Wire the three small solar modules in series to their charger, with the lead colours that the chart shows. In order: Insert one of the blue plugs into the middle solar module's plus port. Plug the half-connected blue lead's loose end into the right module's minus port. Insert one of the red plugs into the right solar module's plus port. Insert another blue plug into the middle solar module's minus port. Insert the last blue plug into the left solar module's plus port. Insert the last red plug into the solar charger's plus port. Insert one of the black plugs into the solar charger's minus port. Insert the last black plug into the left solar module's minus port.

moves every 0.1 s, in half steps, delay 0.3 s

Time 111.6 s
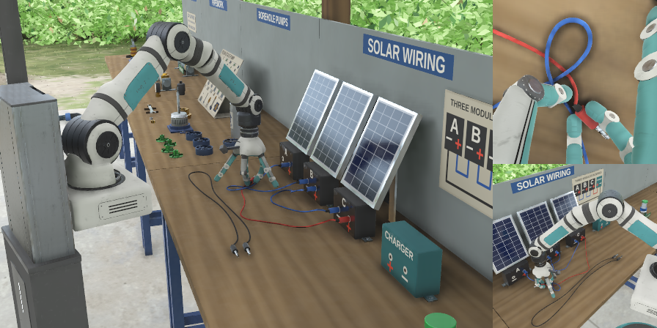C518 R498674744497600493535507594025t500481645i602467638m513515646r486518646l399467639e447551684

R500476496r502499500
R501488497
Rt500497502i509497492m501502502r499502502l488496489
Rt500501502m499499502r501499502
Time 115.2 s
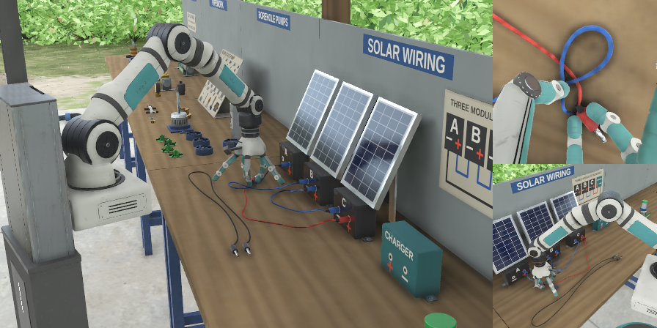C518 R500675745499600493521507598029t500478645i610464630m512517644r485520646l393465635e448552685

R496502493t500500501i494502504m499500500r503496498l503501502
R497498495i494502504m499500500r503496499
R497488495r503497499l503501502
R497474495l502501501
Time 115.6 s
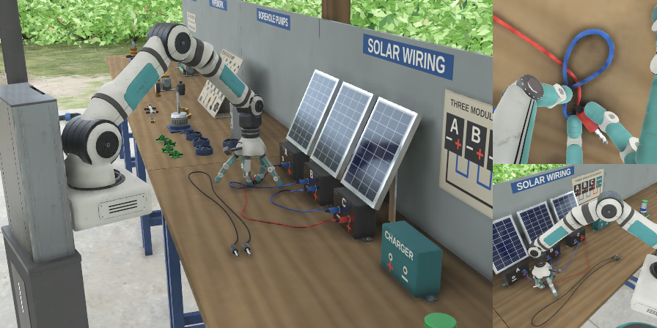C518 R500675745499600494521506598025t500482644i604466635m512515644r485519645l399467639e448552684

R498456496i497501502m499500500
R499446498i498501502
R498452496l501500500
R499464498i498501502r501499500
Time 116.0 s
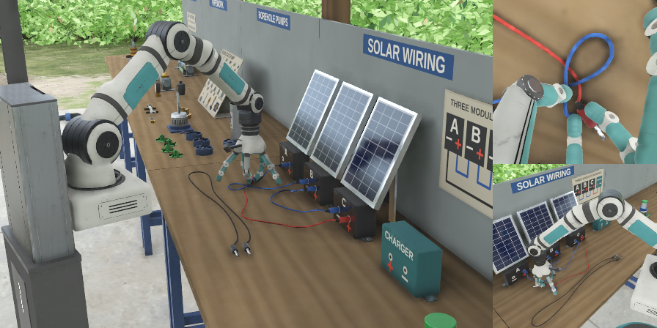C518 R499673744498600493521507598025t500481644i599468639m512515645r486518646l401468641e447551684

R501480497l502500501
Ri499500501
hold
R498498496l499500500
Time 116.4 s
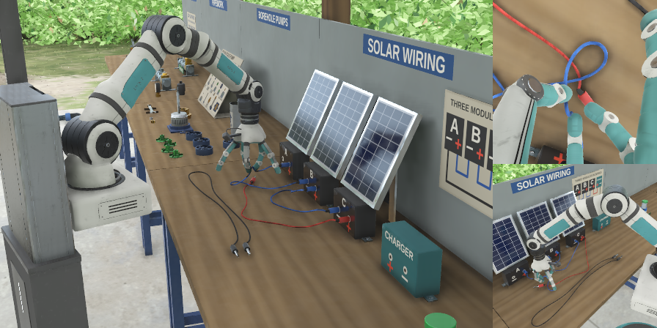C518 R499663744498600493521507598023t500481644i597468641m511515644r488517645l403468641e445547681

R498496496i501500499l499500499
R500482500t500497501i505499497m502503501r499502500l495499497
R501470502t500491502i512496492m505507502r496506501l490497492
R499462503t500488502i512496491m507510502r494508501l488496491
R498464501499500498500t500490501i511496491r494507501l488496491
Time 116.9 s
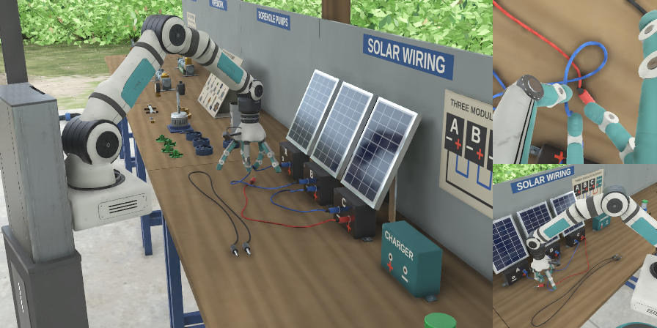C518 R499662744498600493521507597023t500481644i596469642m511515644r488517645l403468641e445546681

R500476500i505498496
R499490498t500498500i507498494l495499496
Ri504499496
Rl499500499
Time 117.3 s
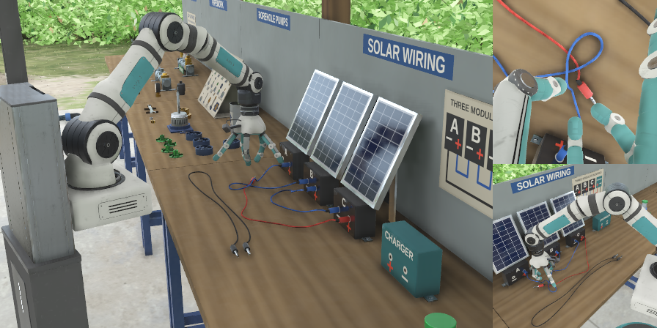C518 R499656745499600493521507597042t500470646i607465634m517523646r483524646l392465633e443544679

R498500496i501500499
R500510496i503499497
R500524496
R499544494
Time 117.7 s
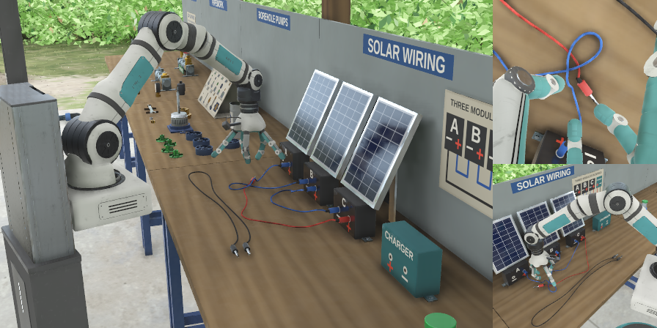C518 R499655745499600493521507597047t500468646i611464631m519525647r481525646l387464629e443544679

R498558492t500501500i502499498m499499500r501499500
R500564491503500501500t500503499m498498499r502498499l501500501
R500560491t500501500m499499500r501500500l500499500
R499546494t500501500
